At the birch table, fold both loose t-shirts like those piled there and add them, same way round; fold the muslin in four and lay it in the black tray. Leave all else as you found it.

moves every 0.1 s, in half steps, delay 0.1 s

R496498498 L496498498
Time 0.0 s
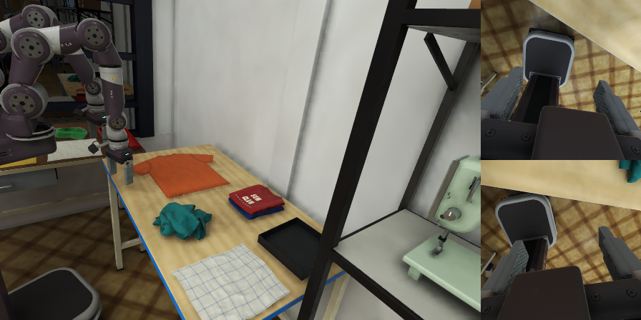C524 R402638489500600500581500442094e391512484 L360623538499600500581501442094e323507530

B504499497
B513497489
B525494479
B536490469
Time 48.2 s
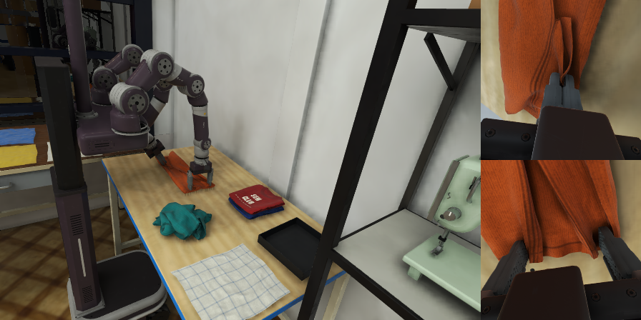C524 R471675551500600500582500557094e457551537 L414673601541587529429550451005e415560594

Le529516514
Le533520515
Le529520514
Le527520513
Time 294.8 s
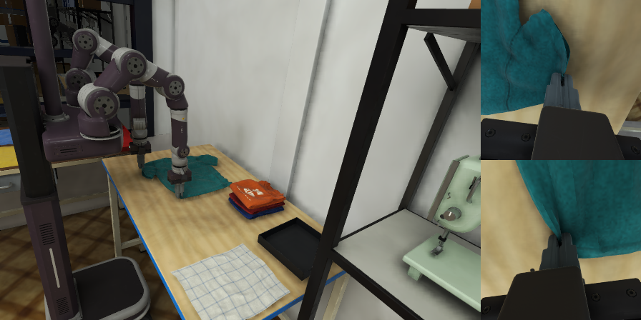C524 R451676526500600500582500557005e441550517 L392668571500600500412500452002e384541569

hold
hold
hold
R500498500 L504490502502500501500
R500492500499500502500 L506480505503500504500
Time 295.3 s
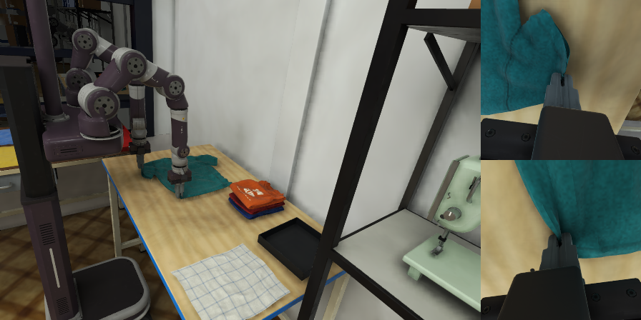C524 R451676526500600500582500557005e441550517 L392668571500600500412500452002e384540569

R501484503496500505500 L512468508505500504500
R503478504496500505500 L517460510506500505500
R503476504497500505500 L519460516507500508500
R503478504497500507500 L521464517506500510500
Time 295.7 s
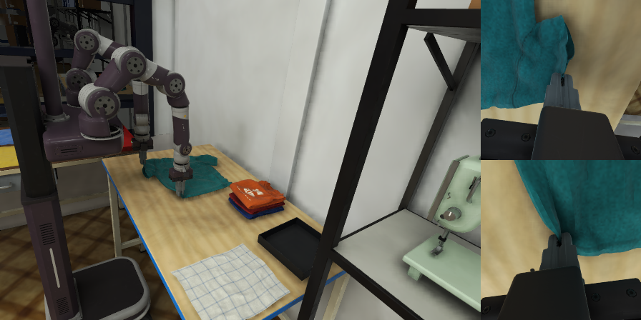C524 R452673527498600498582503557004e441548518 L395661573497600503413499452002e388534569

R505482504495500506500 L523470517502500510500
R506486505494500508500 L525474518498498508500
R505490504495500506500 L519482516495498506500
R503492504497500505500 L515488511
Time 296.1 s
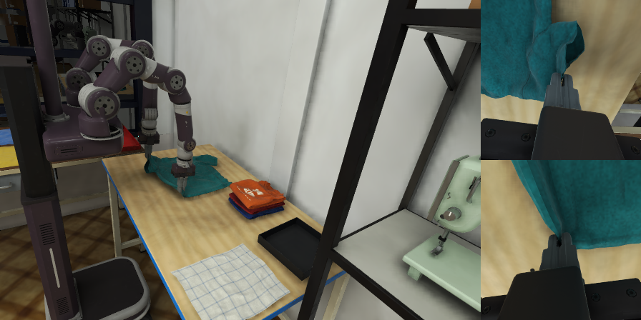C524 R453669528492600494582510557004e442545518 L400654577490599505413494451002e401527573

R502494501498500504500 L515490511498500504500
R502492501498500504500 L513488510498498504500
R504494502496500505500 L510492511498498504500
R505494504496500505500 L515492514496498505500
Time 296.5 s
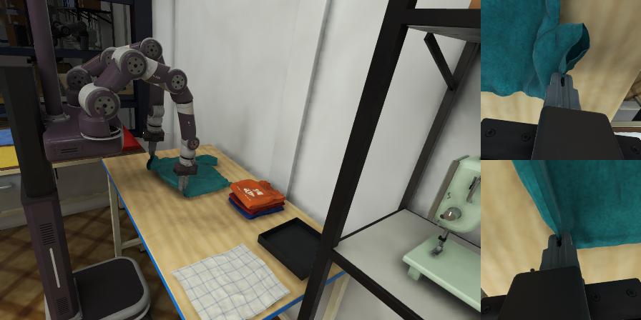C524 R454667528489599492581513556004e443545518 L404651580487599503414490450002e407525577

R506492505497500505500 L519490516492498507500
R506492505497500507500 L525488516492498507500
R508494506495500506500 L532488522492498507500
R510494507495500506500 L531490524493498506500
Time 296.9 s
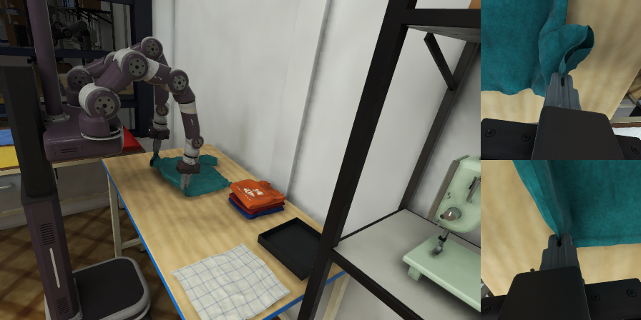C524 R455666529484598489581519556004e444545519 L408649583483598498415484449002e406524580

R508498506496500505500 L525492518494498504500
R505498504498500504500 L515496511
R500498500 L505498504
hold
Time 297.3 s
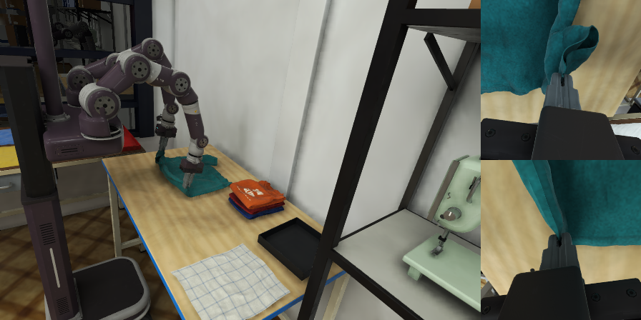C524 R458666531480597486580524555004e446547520 L414648587479598493417479449002e406525583

hold
L498498499499500502500
hold
hold
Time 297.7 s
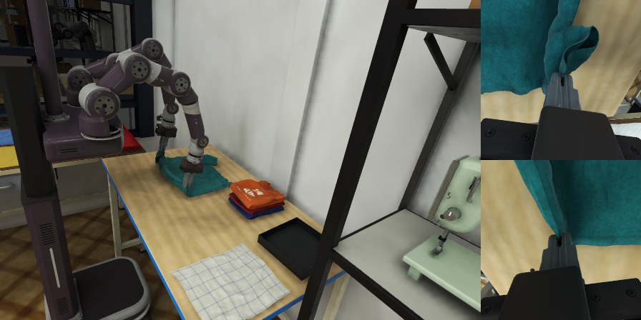C524 R457666531480597486580524555004e446547519 L414648587479598493417479449002e406526583

hold
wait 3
L498500499
R496498498 L496500498 B501500500
R493498497 L494498495 B503500500
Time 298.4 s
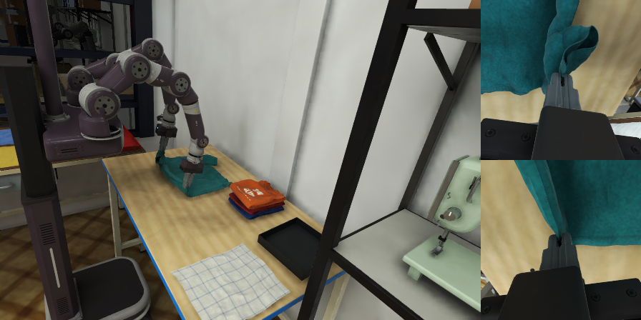C524 R457666531480597486580524555004e446547519 L415648588479598493417478449002e406526583

R490498493 L490498493 B505500500
R488500492 L488500492 B507500500
R485500490 L485500490 B508500500
R481498489 L482498487 B510500500
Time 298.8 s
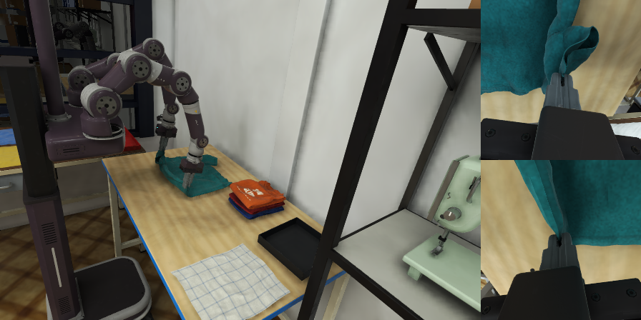C524 R457666531480597487580524555004e447546520 L414648587479598493417479449002e407525584

R480498486 L478498485 B511500500
R478498485 L478500485 B512500500
R476498484 L476498484 B513500499
R476498484 L475498484 B515500499
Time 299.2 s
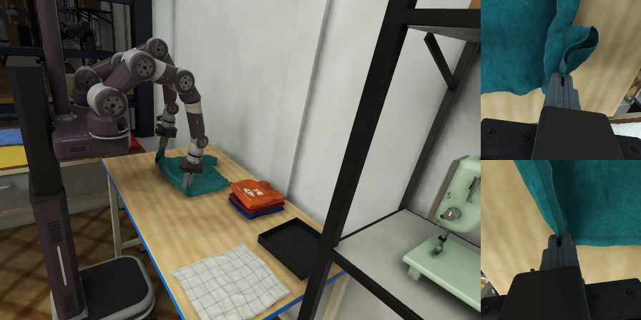C524 R457666531480597487580524555004e450544523 L414648587479598493417479449002e412524586

R475498482 L473500483 B515500500
R474500481 L474500481 B516500500
R471500482 L472498480 B516500500
R471498482 L472498480 B516500500
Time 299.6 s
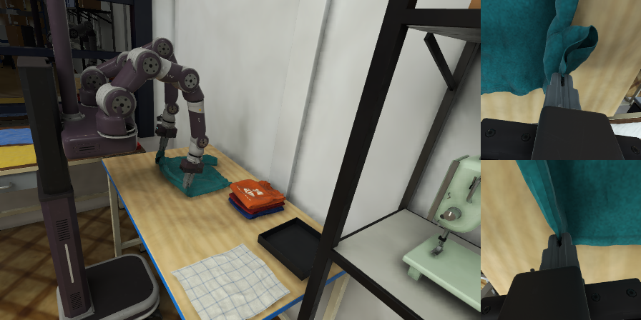C524 R457666531480597487580524555004e454543525 L414648587479598493417479449002e417523588

R471498482 L471498482 B516500500
R474498481 L473498483 B515500500
R475498482 L475500482 B515500500
R475498484 L475500482 B515500500
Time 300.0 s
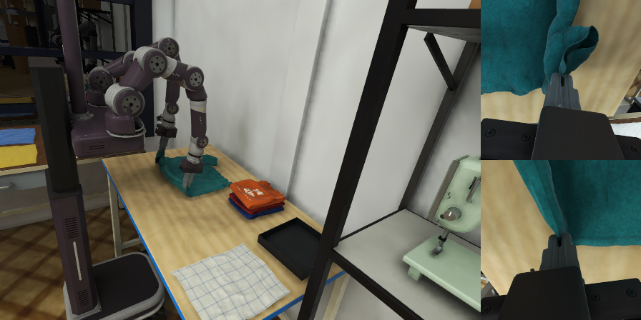C524 R457666531480597487580524555004e457542529 L414648588479598494417479449002e423522590

R476498484 L476498484 B513500500
R478498485 L477498487 B512500499
R478498485 L477498487 B511500499
R481498489 L482498487 B510500500
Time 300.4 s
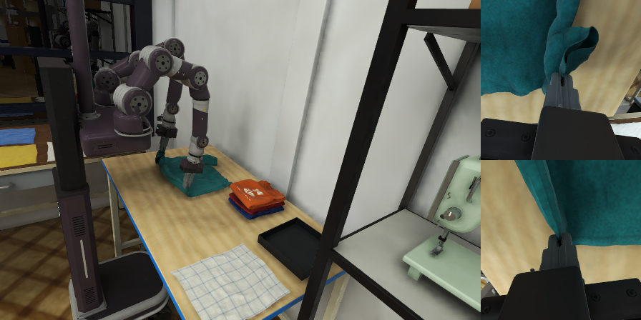C524 R457666531480597487580524555004e461541531 L415648588479598494417479449002e428522592

R485498490 L485500490 B508500500
R488498492 L486500493 B507500500
R492498494 L489498495 B505500500
R494500495 L494498495 B504500500
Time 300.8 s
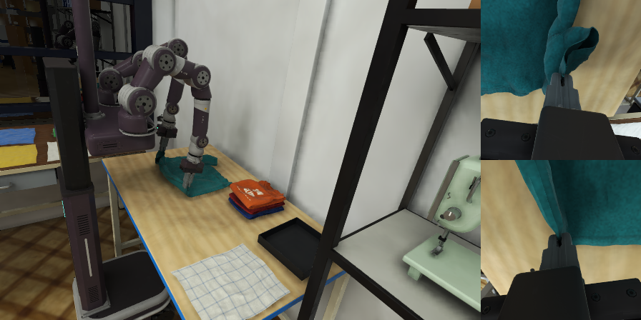C524 R457666531480597487580524555004e463541533 L415648587479598494417478449002e432523593

hold
R496498498
hold
hold
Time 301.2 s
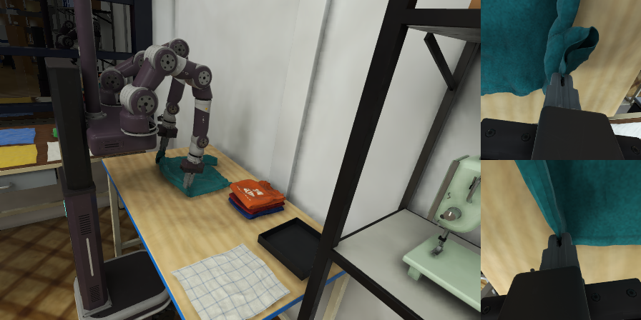C524 R458666531480597487580524555004e464541534 L415648587479598494417478449002e433522593

hold
hold
R502498501499500502500 L505500504499500502500
R504498502498500504500 L513500510496498503500
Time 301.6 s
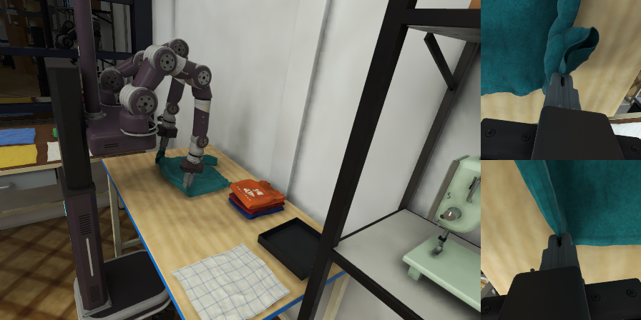C524 R458666531480597487580524555004e464541534 L415648587479598494417479449002e433523593

R506500505496500505500 L523504517494496504500
R509500509494500508500 L531508524494496504500
R510502507493500510500 L534512527493496506500
R510502507494500508500 L533514524493496506500
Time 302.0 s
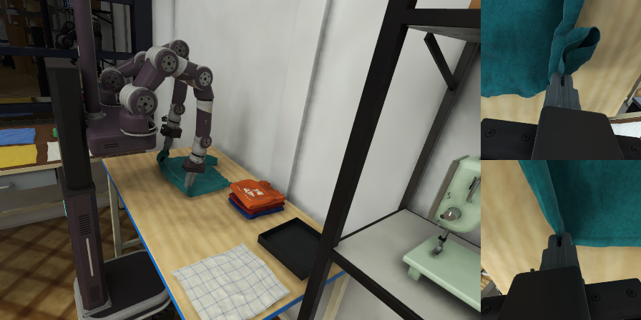C524 R459666532476596484579529554004e466542534 L420649591476597489418474448002e432524597

R508502506494500508500 L532516522493496506500
R506502505494500508500 L528518520493496506500
R506504505494500508500 L526520519493496506500
R505504504494500508500 L525522518493496506500
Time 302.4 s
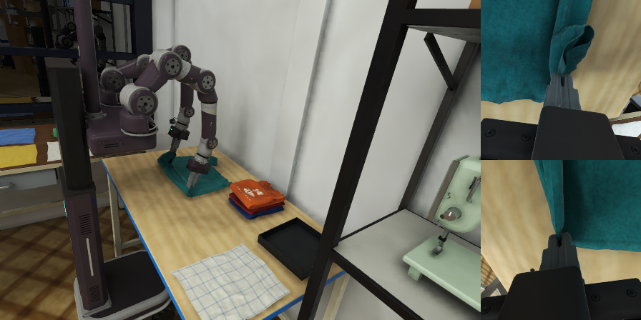C524 R462667533469593479576537553004e468545536 L427653596472594483422467448002e433530602

R505504503497500507500 L523526517496496505500
R505506503497500507500 L521530517497496505500
R503508504495500506500 L520532514497498505500
R503510504496500505500 L520536514498498504500
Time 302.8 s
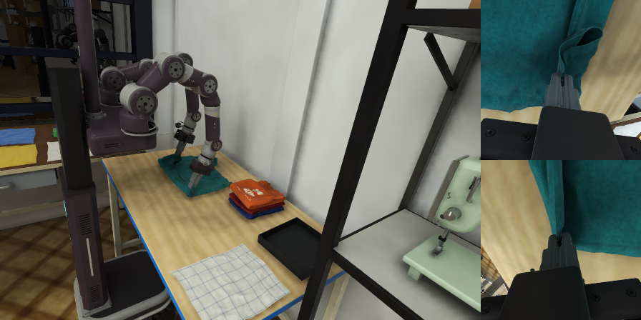C524 R463668534463589475574545551004e471551537 L434660601467592478425460447002e436541606

R504510502497500505500 L516540512498498504500
R502510501497500505500 L513540510498498504500
R500508500496500503500 L510532507499498502500
R500504500497500501500 L505520503499498502500
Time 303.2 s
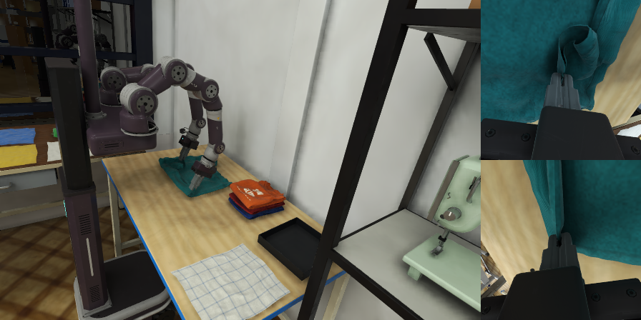C524 R464671535460587473572549550004e472554538 L437668603464590476427457446002e437550608

R498500499499500502500 L500508500
hold
hold
hold
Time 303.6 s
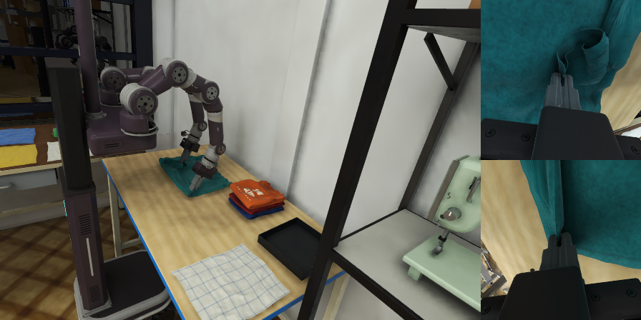C524 R464671535459587472571550549004e472555538 L438671604464590475428456446002e437554608

hold
R501500503 L504500502
R505502504499500502500 L508502506
R508504506 L509502509499500502500
R510502507499500502500 L511502510
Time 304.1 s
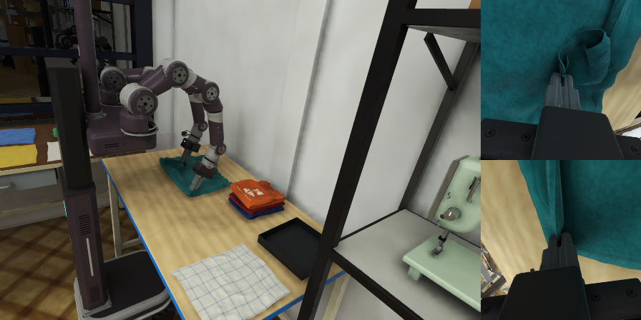C524 R465672536458586471571551549004e472556538 L439672604464590475428456446002e437555608

R509502504 L511502510
R509502504499500502500 L511502510
R506504505 L512502508500500500500
R505502504497500501500 L508502506499500502500
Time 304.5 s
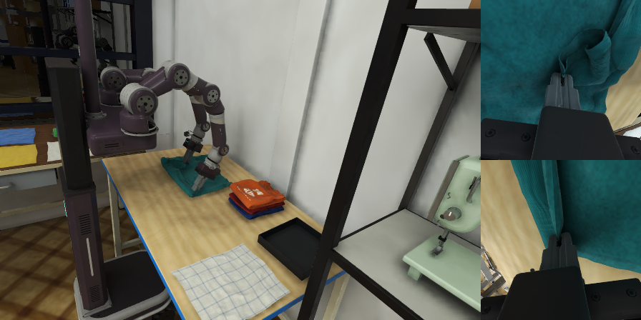C524 R467673537457585471570552549004e473558539 L442672607463589475429455446002e437557609

R503500504 L503500504
R500500500500500500500
hold
hold
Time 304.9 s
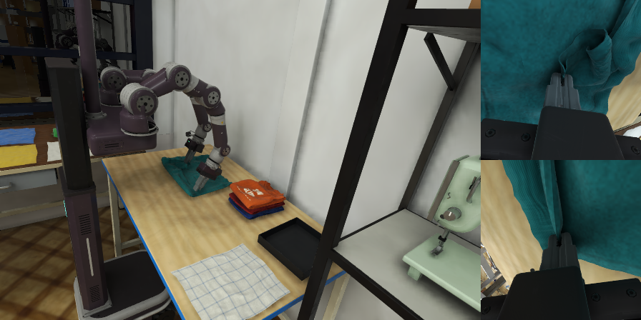C524 R468673538456585470570553548004e474560539 L443673608462589474429454446002e437559609

hold
hold
R498498499500500500508 L498500499500500500510
hold
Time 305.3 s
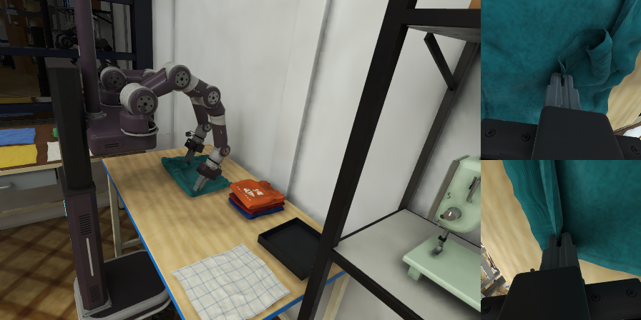C524 R468673538456585470570553548004e474560539 L443673608462589474429454446003e437559609

hold
hold
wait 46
R500498500500500500510 L500496500500500500510
R502494501 L500494500
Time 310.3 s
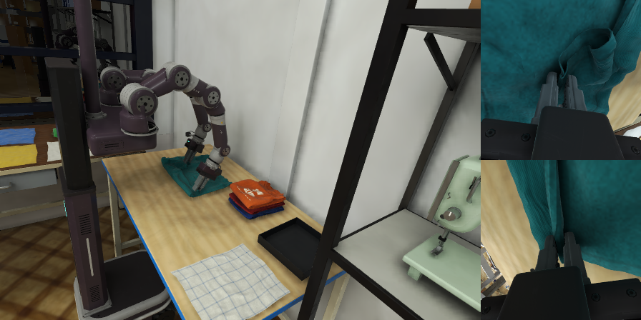C524 R468673538456585470570553548012e474560539 L443673608462589474429454446012e437559609

R503492504500500500504 L502492501500500500503
R503490504 L504488502
R505486504 L505482504
R508478506 L506478505
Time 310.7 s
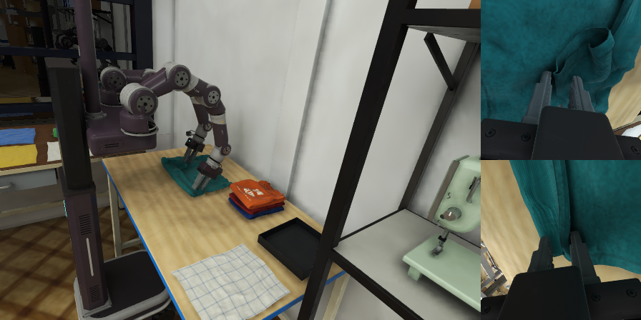C524 R469672538456585470570553548026e474559539 L444671608462589474429454447025e437558609

R512472508 L510470507
R515466510 L512464508
R514470509e509476504 L510468507e502490501
L503484504
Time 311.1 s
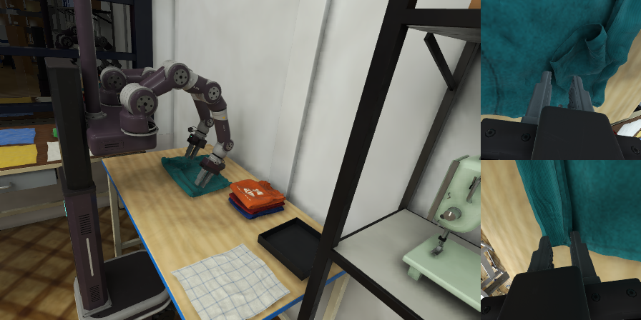C524 R472666540456585470570553548026e474555539 L447665610462589474429454446025e437554609

R500496500500500500500
hold
hold
hold
hold
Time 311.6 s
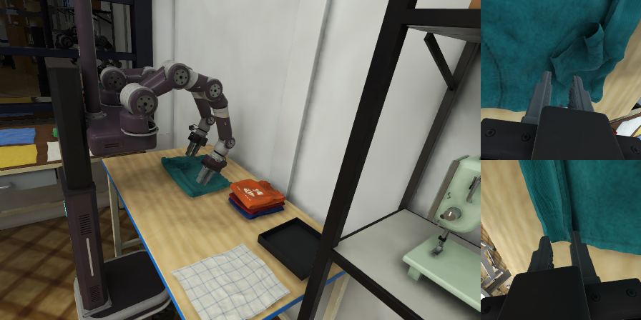C524 R473664541456585470570553548026e475553540 L447664610462589474429454447025e437553609

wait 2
R505488504504500495500 L505488503503500495500
R515476511507500490500 L515476510507500490503
R526464519510500483500 L525466518511500485500
R535460523514500480503 L534464523513500482500
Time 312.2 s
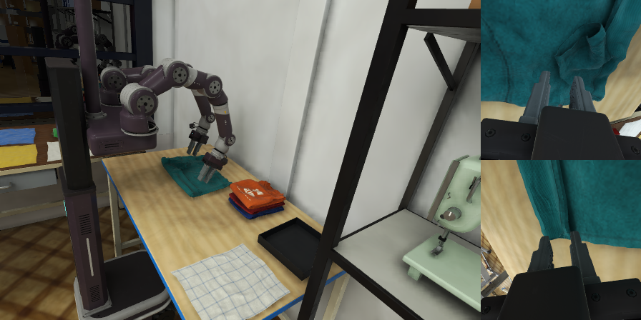C524 R475661543461588473572548550026e474549539 L450660612467592477427460445028e436549609

R542468529515500478500 L541470526514500480500
R544480532515500478500 L544480530514500480503
R548492534514500480500 L545490530513500482500
R551500537513500482500 L547498531510500485500
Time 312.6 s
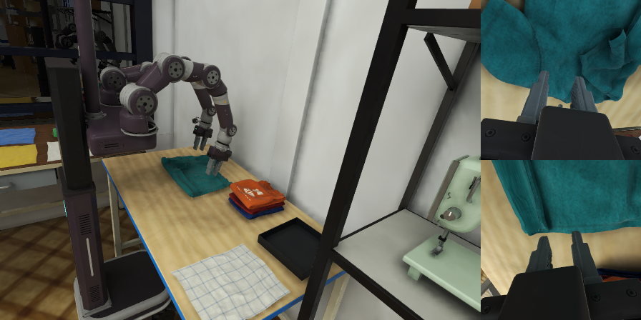C524 R485655550476596483579529554029e472540538 L459655618481597487422477442031e435542608

R552502540513500482500 L551502533510500485500
R553502543514500480500 L553502534511500485500
R556506545514500480500 L554504535511500485500
R558508545513500482500 L556506536510500485503
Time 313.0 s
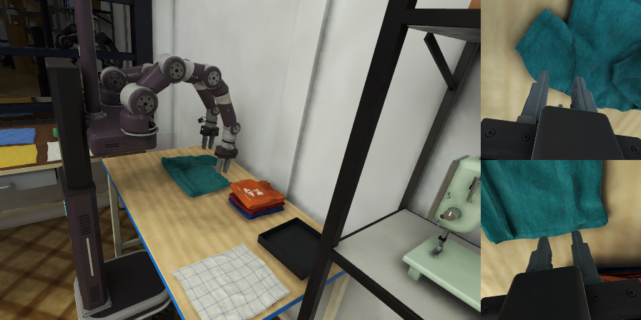C524 R497656559490599493582512556029e473541538 L471656626492599494420490441031e435544609

R546508538510500485500 L546508529508500488500
R533506529508500488500 L533506520506500492500
R515502514 L515502510
L502500501502500496500
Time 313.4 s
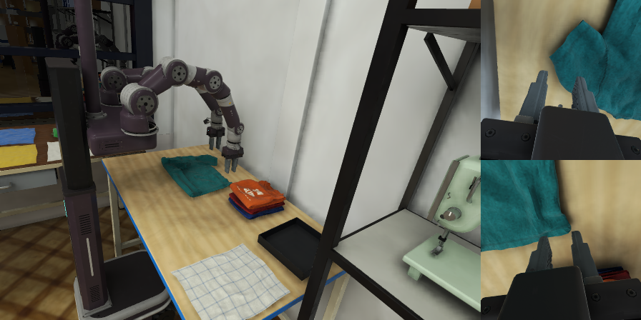C524 R507658567499600500582501557029e474545539 L480658631499600499420499440034e436551609

R498498499501500498500 L498498499
hold
R498500499 L498500499
R498512499 L499512497
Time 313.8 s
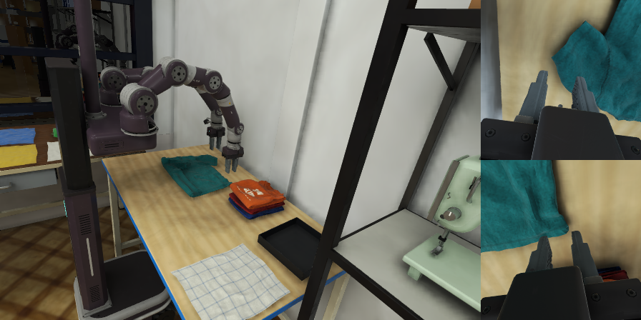C524 R507658567500600500582500557029e474545540 L481658632500600500420500440034e436551609

R500526500500498500500 L501526498500498500500
R499536502 L504536497500496500500
R499540502500498500500 L504540497500496500500
R499542502 L504544497500496500500
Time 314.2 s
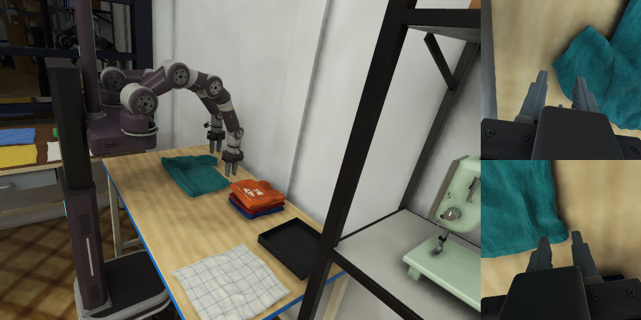C524 R507665567499600500582501558029e475550540 L481664631500600500421499439034e437556609

R499540502501496498500 L504542497501496498500
R499536502 L502536496501496498500
R501528503 L501530498
R499516502 L499516497
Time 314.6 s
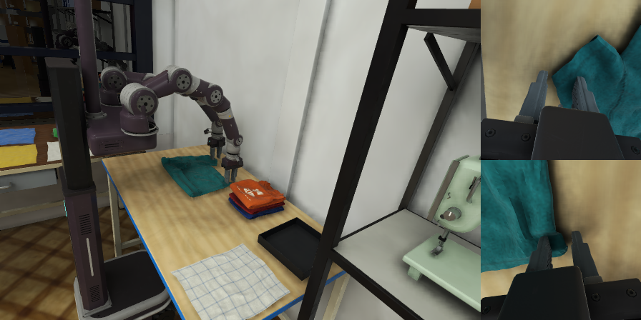C524 R507674568500600500580500559029e476559541 L482674631500600500423500437034e437567609

hold
L498498499
hold
hold
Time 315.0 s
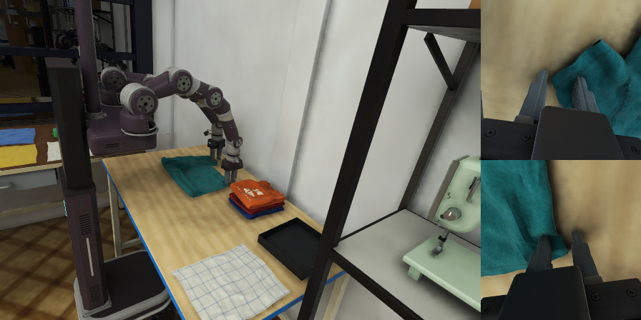C524 R507675568500600500580500559029e476561542 L483675631500600500423500437034e437569609

R498502499 L498502499
R498506499 L498506499
R498506499 L498506499
L498504499
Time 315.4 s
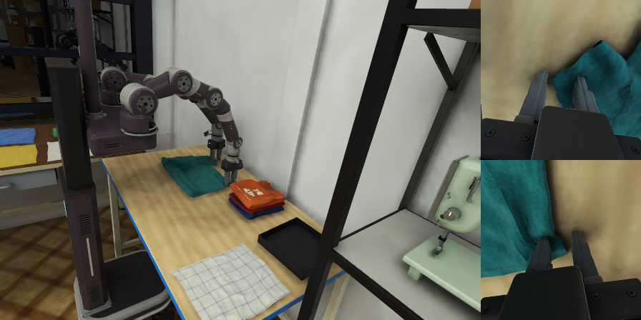C524 R507676568500600500580500559029e476562542 L483676631500600500423500437034e437570609

R498506499 L498504499
hold
hold
hold
R498506499500500500496 L496502498500498500495
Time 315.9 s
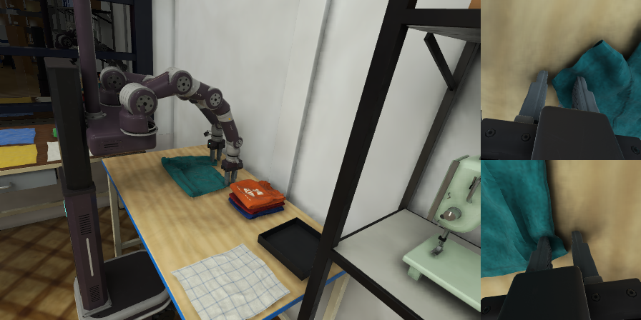C524 R507676568500600500580500559029e476562542 L483676631500600500423500437034e437572609

R497506496 L495502497
R495504496503500499495 L495502496500500500493
R494504495 L494504495
R494506495500500500494 L492504494503500499494
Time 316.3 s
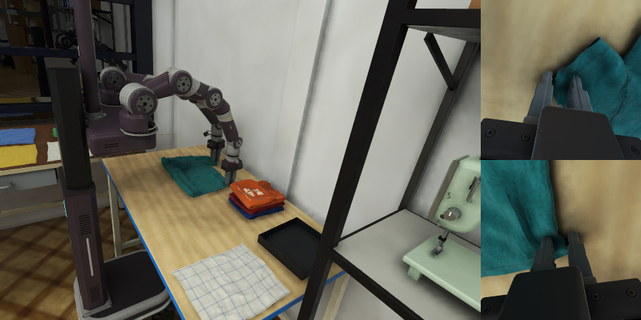C524 R507676568500600500580500559020e476562542 L482676631500600499423499436023e437571608

R492506494 L490502493
R494506495500500500495 L492504494500500500494
R492506494 L492504494
R492506494500500500497 L492504494500500500497
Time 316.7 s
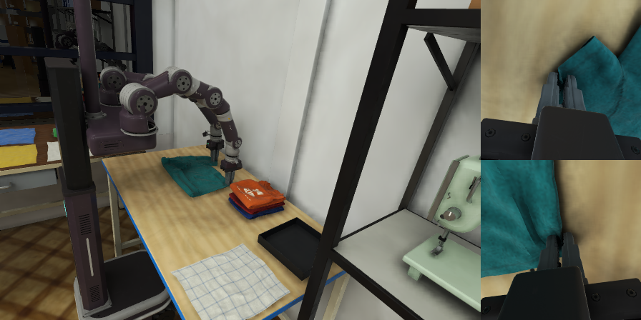C524 R506676567500600500580500559008e476561542 L481676630500600500423500436010e437569608

R490506493 L493502492
R492506494 L492504494500502500495
L492504494
hold
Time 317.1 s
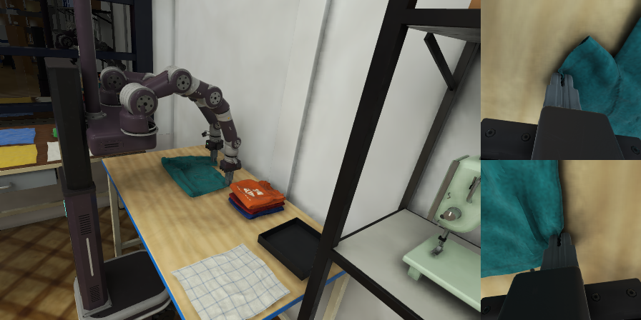C524 R506676567500600500580500559003e476560541 L480676629500600500423500436003e438567608

hold
hold
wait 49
R494504495 L495498497
R494502495500500500500 L495494497
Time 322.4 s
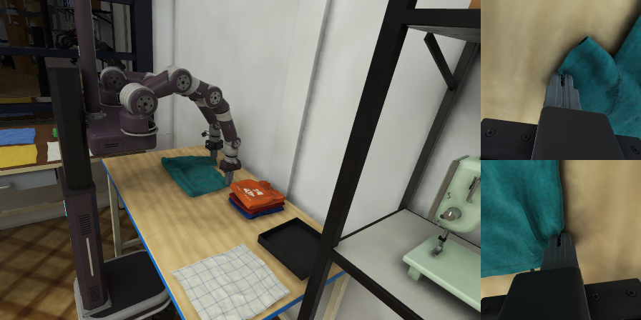C524 R505676566500600500580500559003e475560541 L480676629500600500423500436003e438566608

R495498497501500498500 L497484496502500501500
R495494497499500497500 L495472496504500500500
R495488496500500496500 L492462494
R495484496501500494500 L490454493504502500500
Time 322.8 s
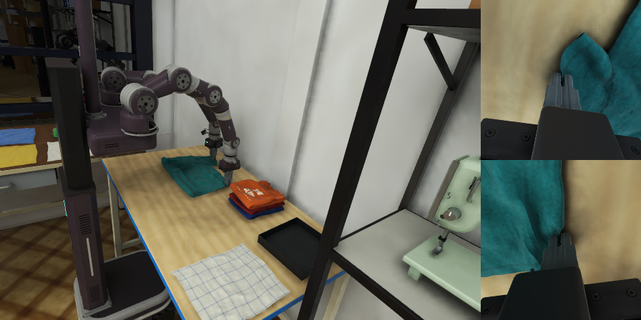C524 R505675566502600500580499559003e475559541 L479672628500600502423502436003e438562608

R493484497499500493500 L486452491505502498500
R493482497499502493500 L485454490505500498500
R492482494499502493500 L483458490506500501500
R492484494499500493500 L481462489506502501500
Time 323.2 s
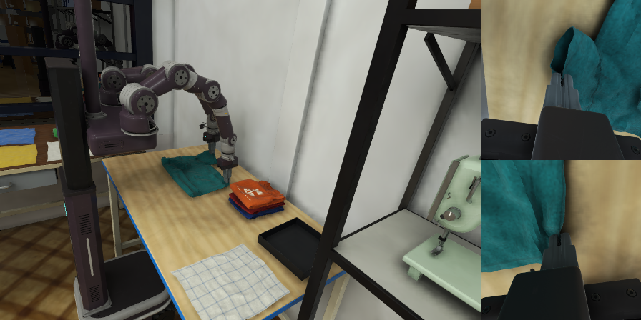C524 R504671565507600500581495559003e473555542 L476662626502600506422505437003e438549606

R492486494499500493500 L480466486506502501500
R490486493500500491500 L478472485507502499500
R489484490501500489500 L475474482507502499500
R486484491501500489500 L470476479507502499500
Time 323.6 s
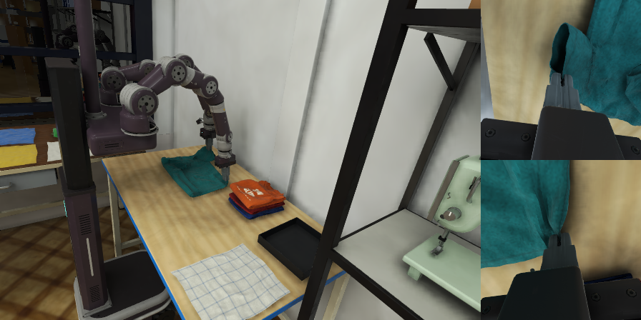C524 R502668564513599500580489559003e470551542 L472655624503599511421509439002e437539603

R485486490499500488500 L466476477509502500500
R483486490499500488500 L464480474509504500500
R483488490501500489500 L460482472509504500500
R484490488501500489500 L458486471509502500500
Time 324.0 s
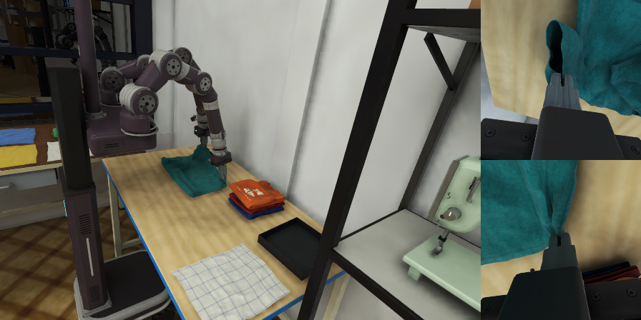C524 R499665562522598500579483559003e464548540 L465650619504598518420514441002e435531599

R484492488501500489500 L460490472509502500500
R484494488501500489500 L460494472508502497500
R484498488502500490500 L459500474506502496500
R484500488504498491500 L460504472506504496500e494496480
